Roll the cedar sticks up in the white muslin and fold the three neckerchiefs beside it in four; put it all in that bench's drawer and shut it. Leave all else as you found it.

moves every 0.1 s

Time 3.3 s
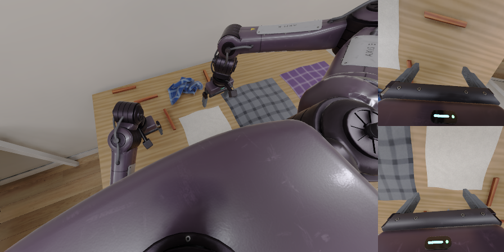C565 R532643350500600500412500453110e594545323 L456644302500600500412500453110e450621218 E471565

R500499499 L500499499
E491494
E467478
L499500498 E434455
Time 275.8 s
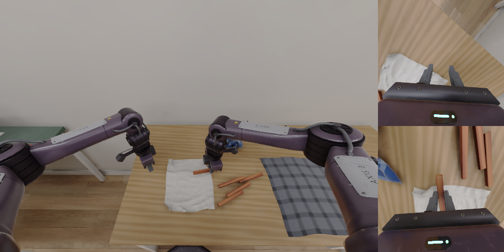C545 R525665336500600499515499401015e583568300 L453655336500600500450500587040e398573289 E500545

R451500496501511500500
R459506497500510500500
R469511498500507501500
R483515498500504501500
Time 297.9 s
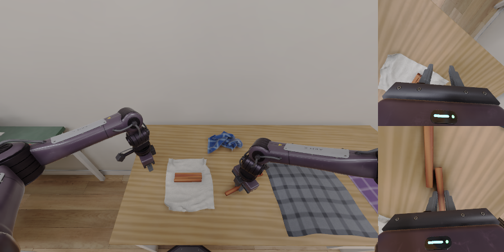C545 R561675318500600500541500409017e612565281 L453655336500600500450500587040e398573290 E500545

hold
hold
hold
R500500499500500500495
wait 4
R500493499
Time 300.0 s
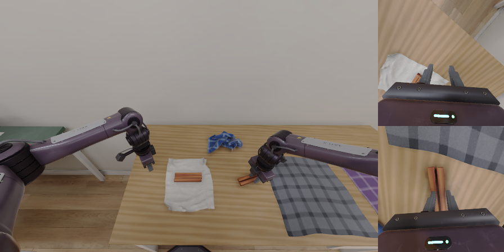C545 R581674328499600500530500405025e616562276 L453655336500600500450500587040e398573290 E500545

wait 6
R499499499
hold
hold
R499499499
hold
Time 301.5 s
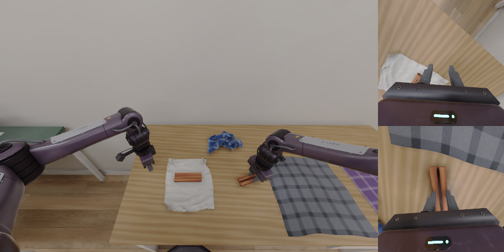C545 R581674329500600500530500405026e615562277 L453655336500600500450500587040e398573290 E500545

R498499503
hold
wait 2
R500498500500500500504
R499497501500500500506
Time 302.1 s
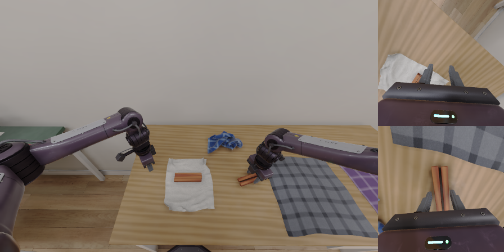C545 R581674330500600500530500405046e615562278 L453655336500600500450500587040e398573290 E500545

R499498502
R499499502
R499502501
R499504500
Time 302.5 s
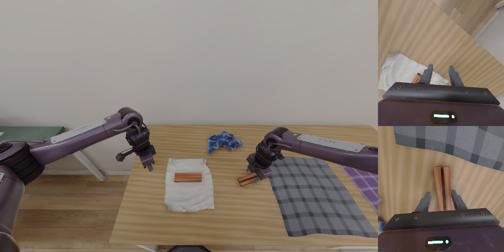C545 R580674331500600500530500405052e614562279 L453655336500600500450500587040e398573290 E500545

R499505499
R499506499
R499507499500500500495
hold
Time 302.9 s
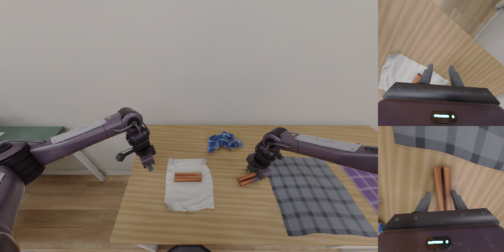C545 R581674332500600499530499405052e613563281 L453655336500600500450500587040e398573290 E500545

hold
hold
R500498498501500500495
R500498498501500500495
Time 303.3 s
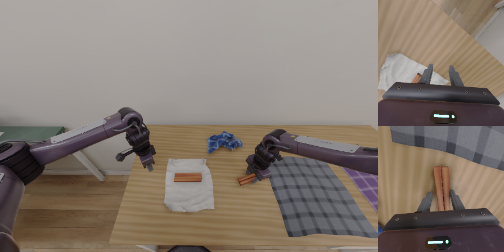C545 R580676331500600500530500405045e613564279 L453655336500600500450500587040e398573289 E500545

R499498499500500500495
R499499500500500500495
R500499500500500500495
R500499499500500500495
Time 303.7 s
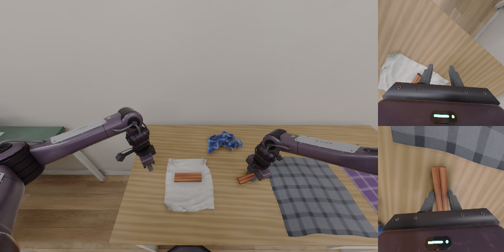C545 R580676331500600500530500405035e613564279 L453655336500600500450500587040e398573290 E500545

R500499498500500500495
R500499498500500500495
hold
hold
hold
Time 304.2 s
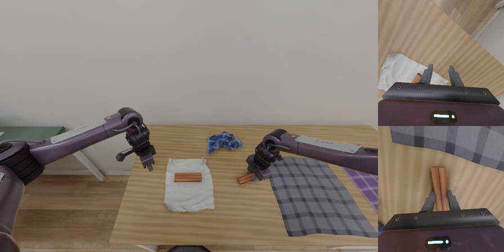C545 R580676331500600500530500405031e613564279 L453655336500600500450500587040e398573290 E500545

R499499500500500500505
hold
hold
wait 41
R500493498
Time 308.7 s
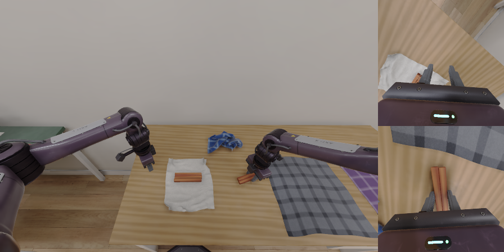C545 R580676331500600500530500405031e613564280 L453655336500600500450500587040e398573290 E500545

R499485498
R493476499500501500500
R483471500500502500500
R469479500500504500500
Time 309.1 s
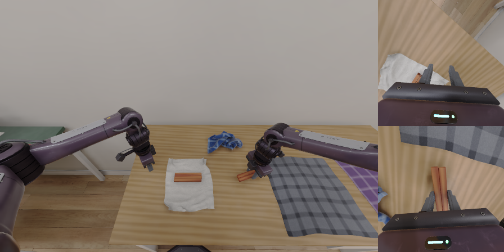C545 R577667331500600500529500404031e614560279 L453655336500600500450500587040e398573290 E500545

R455491500500505500500e481499522
R450498499500505499500
R449499500500505500500
R449499500500505500500
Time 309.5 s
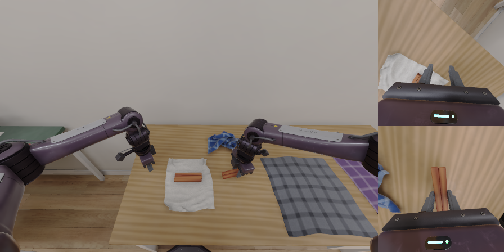C545 R559664331500600500522500402031e606561288 L453655336500600500450500587040e398573290 E500545

R450499500500506500500
R450499499500506500500
R450499500500505500500
R451499500500505500500e463504518
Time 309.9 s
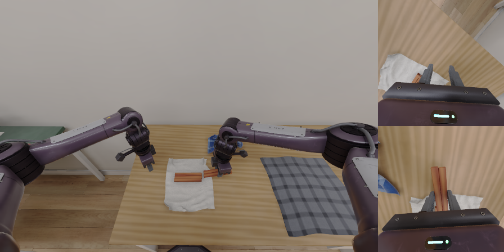C545 R534664332500600499512499401031e591565297 L453654336500600500450500587040e398573290 E500545

R451498500501505500500
R451498500501505500500
R451499499500505501500
R455501499500505501500
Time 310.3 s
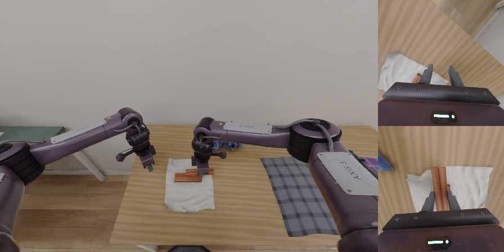C545 R512664333500600500504500400031e574568304 L453655336500600500450500587040e398573289 E500545

R462504499500505500500
R478508500
R492511499
R499512499
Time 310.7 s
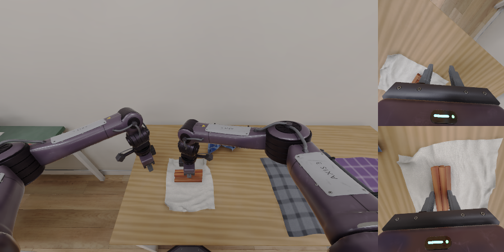C545 R501668333500600499500499400031e563572305 L453655336500600500450500587040e399573289 E500545

R501510499
hold
R501500499
hold
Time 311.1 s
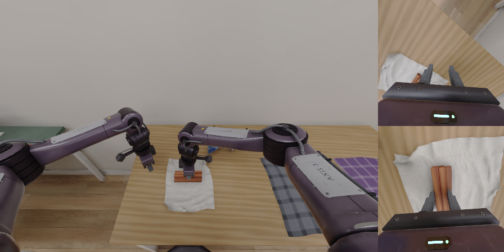C545 R500671333500600500500500400031e562573304 L453655336500600500450500587040e398573289 E500545

hold
hold
hold
R502499498
R503499498
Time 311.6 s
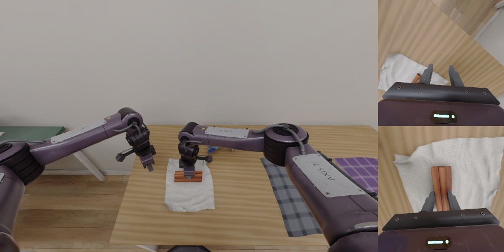C545 R501671333500600500500500400031e562573304 L453655336500600500450500587040e398573289 E500545

hold
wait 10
R501500499
R501501499
R501501499
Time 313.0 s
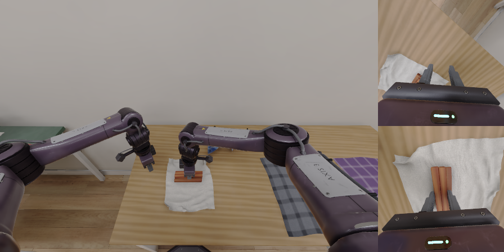C545 R501671333500600500500500400031e563573304 L453655336500600500450500587040e398573289 E500545

R501501499
hold
R501500499501500500510
R501500499501500500507
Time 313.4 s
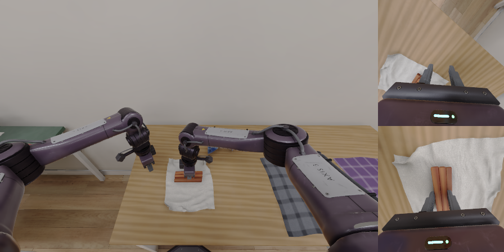C545 R501672333500600500500500400031e563573304 L453655336500600500450500587040e398573289 E500545

hold
hold
hold
hold
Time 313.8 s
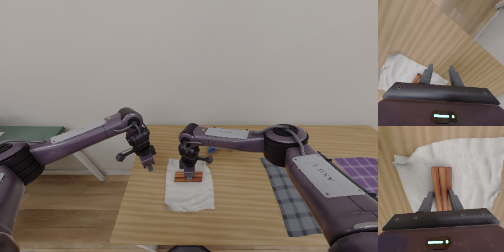C545 R501672333500600500500500400038e563574304 L453655336500600500450500587040e398573289 E500545

hold
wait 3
R500498499 L502499500500502500500
R500497499 L502500501500505500500e504494505
R501495499 L503501503500510500500e506490508
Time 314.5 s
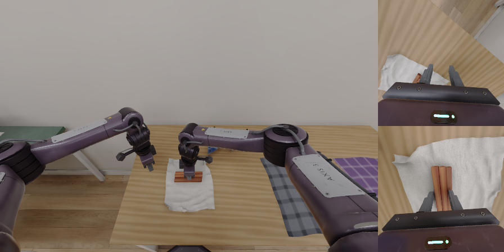C545 R501672333500600500500500400038e562573304 L454655336500600500454500589040e399572290 E500545

R501494499 L504502504500514500497e507489509
R502493499 L505502504500515500500e508489509
R502493498 L505502505500515500500e509489509
R501493498 L505502505501516500500e510488510
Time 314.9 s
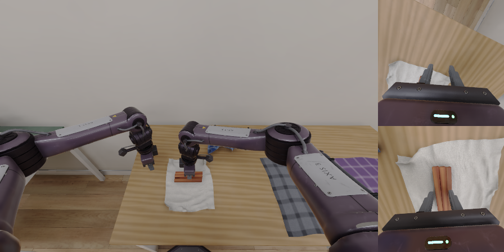C545 R501669333500600500500500400038e563572304 L455657339500600499474501597040e401567293 E500545

R500493498 L505502505501516500500e509487509
R500493499 L505501505500516500500
R501493499 L504502505500516500497
R501492499 L505503505500516500500
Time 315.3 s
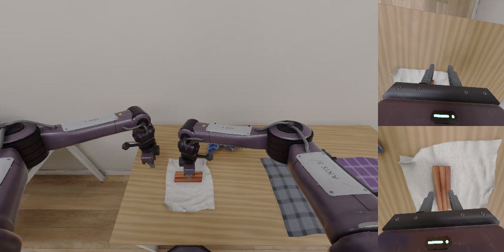C545 R501666333500600500500500400038e564571305 L457658341500600500496500600034e405563296 E500545

R502493500500499500500 L505502505500516500500
R505495502500494500500 L506502505500516500500
R508497505500488500500 L508503505501516500500
R511499508500485500500e500492502 L509503504501516500500
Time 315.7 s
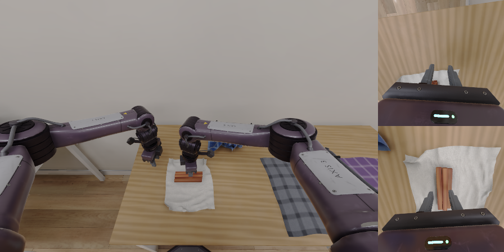C545 R503664334500600500510500400038e565569305 L460660344500600500525500597034e408563298 E500545

R512500509500483500500 L509503504500516501500
R512500509500481501500 L509502504500515500500
R513500509500481500497 L509502503500515500500
R513499510500482500500 L509503503500515500500
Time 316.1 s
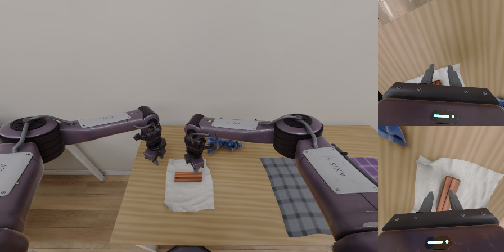C545 R508664339500600500537500407038e567566305 L463661346500600500547500588034e413563301 E500545

R512500509500482500500 L509503503501515500500
R512500509500482500500 L509503503501515500500
R512500509500482500500 L509503503500515500500
R512500510500482500500 L509503503500515500500
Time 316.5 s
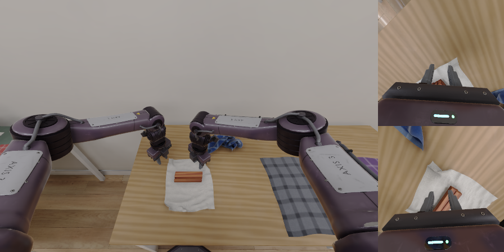C545 R513665343500600500561500421035e568563306 L467663348500600500567500575034e417563303 E500545

R512500509500481500500 L509503504500515500500
R512500509501482500500 L508503504500516500500
R511500509501482500500 L508503503500516500500
R509501508500482500500 L509503503500516500500
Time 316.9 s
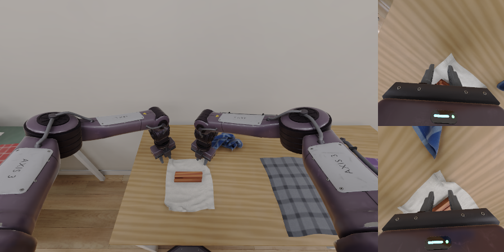C545 R518665348500600500581500442035e569561306 L471665350500600500583500556034e422563304 E500545

R507502508500482500500 L508504504500516500500e518497505
R505504507500481500500 L508505505501517500500e518497505
R503505507500481500500 L508505505501518500500e517501504
R501505507500482500500 L508505504500518500500
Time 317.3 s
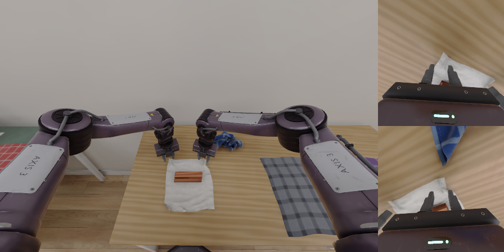C545 R520667352500600500595500467035e566560306 L474667353500600500595500532034e429562306 E500545

R501505506500482500500 L508505504500518500500
R501506505501483500500e488500501 L508505505500517500500
R501505505501485500500e487499501 L507505504500515500500
R501503504500489500500 L505503502500511500500
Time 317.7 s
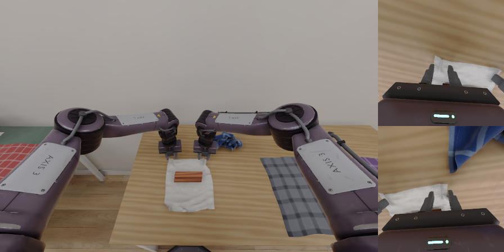C545 R520670355500600500600500493035e562559307 L478670355500600500600500506034e435562307 E500545

R500501501500493500500 L503502501501507500500
R500500499
R500500499500499500500 L500499498500501500500
hold
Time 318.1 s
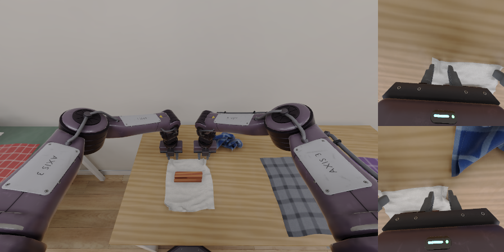C545 R520671356500600500600500500035e560560307 L479671356500600500600500500034e437562307 E500545

R501499498
hold
R501500499500500500495 L500500499500500500495
R500504501 L499504501
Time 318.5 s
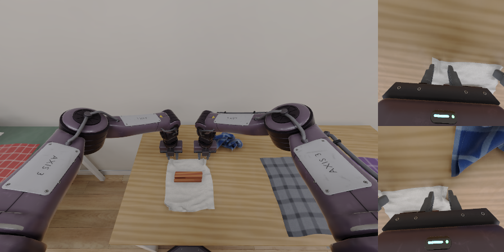C545 R521671356500600500600500500035e560560307 L479671356500600500600500500034e437562307 E500545

R500509503 L498509502
R500511505 L498511502500500500495
R500510505 L499511502
R500508502501500500495e493515497 L499508501
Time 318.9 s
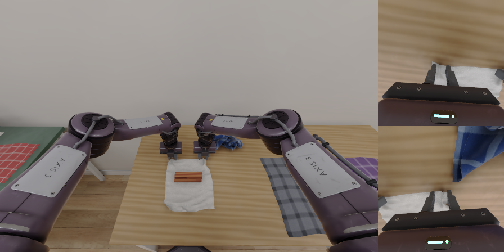C545 R521676358500600499600500500030e556564306 L478676358500600500600500500024e440566307 E500545

R501505499e497514498 L499505500
R502504497e496509499 L500503498
R501502498 L500502498
R500501498500500500497
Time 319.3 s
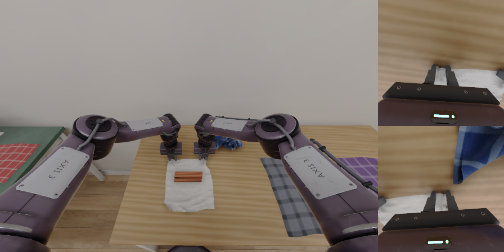C545 R521677359500600500600500500025e556567306 L478678358500600500600500500024e441567307 E500545

R500501498500500500496
hold
R501501498500500500503
R501501498500500500497 L500501498500500500496
R500501498
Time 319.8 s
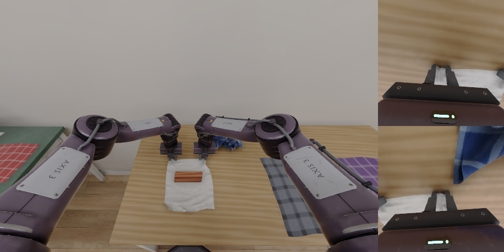C545 R521677359500600500600500500024e557567306 L478678358500600500600500499024e441568307 E500545

R499501498500500500495 L501501498500500500495
hold
R499501498500500500496 L501501498500500500495
L502501498
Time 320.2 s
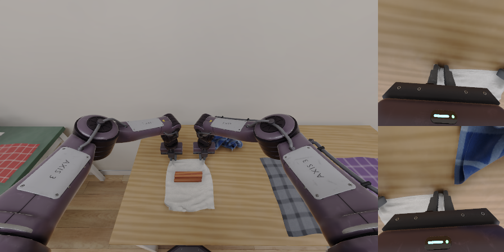C545 R520677359500600500600500500012e556567306 L479678358500600500600500499014e441568307 E500545

R499501498500500500497 L501501498500500500496
L501501498
R499501498500500500497 L501501498500500500497
R498501498 L502501498
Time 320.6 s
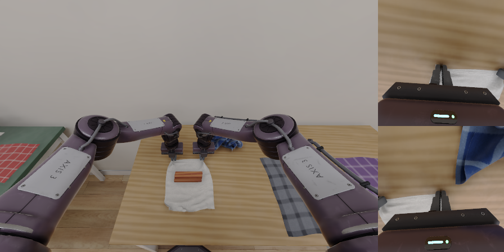C545 R519677359500600500600500500003e556567306 L479678358500600500600500499005e442568307 E500545

R499501498500500500497 L501501498500500500497
hold
hold
R499501498500500500505
hold
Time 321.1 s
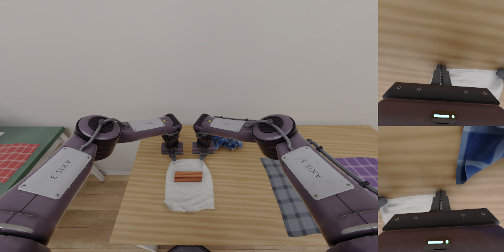C545 R519677359500600500600500500002e555567306 L480678358500600500600500499002e442568307 E500545

L500501498500499500505
hold
L500501498500500500500
hold
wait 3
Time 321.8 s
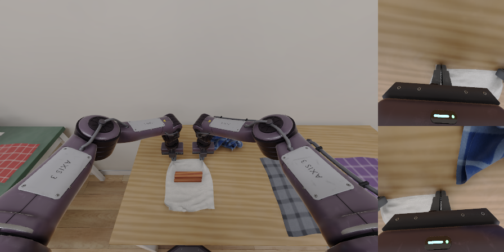C545 R519677359500600500600500500002e555567306 L480678358500600500600500500002e442568307 E500545

R501496496501500500500 L500495498502500500500
R501490495503500500500 L500489496504500500500
R500485494506501500500 L500485495506500500500
R499482492508500500500 L500484492508500500500
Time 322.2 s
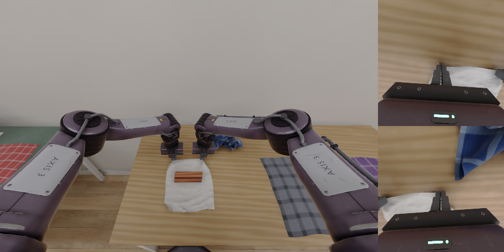C545 R519673357500600507600500499002e561563306 L480673356500600507600500500002e436564306 E500545

R500484491508500500500 L500484491508500500500
R500486491508500500500 L500486491508500500500
R501488492509500500500 L500488492508500500500
R501489491508500500500 L500489492508500500500
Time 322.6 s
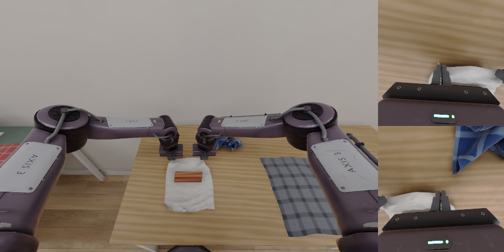C545 R519667354500598520600500500002e570558306 L480667353500598520600500500002e427559306 E500545

R500489490508500500500 L500490491508500500500
R500490490508500500500 L500490490508500500500
R500491489508500500500 L500491489508500500500
R501492489508500500500 L499492488509500500500
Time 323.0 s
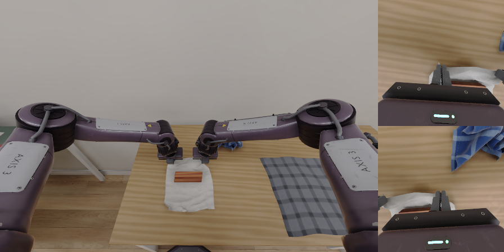C545 R519663350500595532600500500002e576555305 L480663349500595532600500500002e421557305 E500545

R500493488508500500500 L500493488509500500500
R500494488509500500500 L500493488508500500500
R500494487509500500500 L500494488508500501500
R500495487508500500500 L500495487508500501500
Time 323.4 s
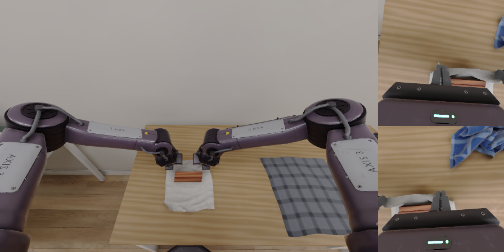C545 R519660344500590544600500500002e579554304 L480660344500590544600500500002e418556304 E500545

R501496487508500500500 L500496486508500500500e499498500
R501497486508500500500 L500497486509500500500
R500498486509500500500 L501498487509500500500
R500499487509500500500e496502502 L501500486508500500500
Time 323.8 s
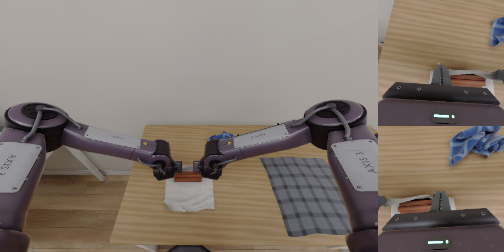C545 R519659340500584554600500500002e580555303 L480659339500584554600500500002e417556304 E500545

R500501487508500500500 L500501487508500500500
R499501487508500500500 L500502487508500500500
R500503487508500500500 L500503488509500500500
R500504488509500500500 L500504488509500501500
